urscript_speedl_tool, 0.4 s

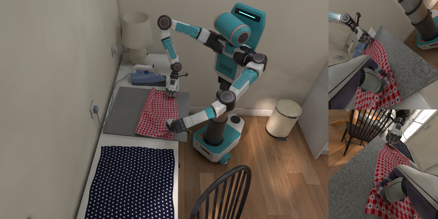R 94 1276 1398, 0 100 0, -28 0 -96, 0, tips 22 47 119, 21 61 122, 7 36 87, -9 31 82, -19 33 74. L 72 1278 1055, -28 96 3, -2 3 -100, 0, tips 22 -48 118, 21 -62 123, 7 -36 87, -9 -31 79, -19 -32 72. Camera 1309, 1 71 70, 100 -2 0

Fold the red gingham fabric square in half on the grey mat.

speedl(in_tool([0.000, 0.001, 0.010, 0.00, 0.00, 0.00]), a=5) # right
rq_move(255) # right
set_thumb([0.000, 0.000, 0.000]) # right
set_index([0.000, 0.000, 0.000]) # right
set_middle([0.000, 0.000, 0.000]) # right
set_ring([0.000, 0.000, 0.000]) # right
set_little([0.000, 0.000, 0.000]) # right
speedl(in_tool([0.003, 0.000, 0.010, 0.00, 0.00, 0.00]), a=5) # left
rq_move(255) # left
set_thumb([0.000, 0.000, 0.000]) # left
set_index([0.000, 0.000, 0.000]) # left
set_middle([0.000, 0.000, 0.000]) # left
set_ring([0.000, 0.000, 0.000]) # left
set_little([0.000, 0.000, 0.000]) # left
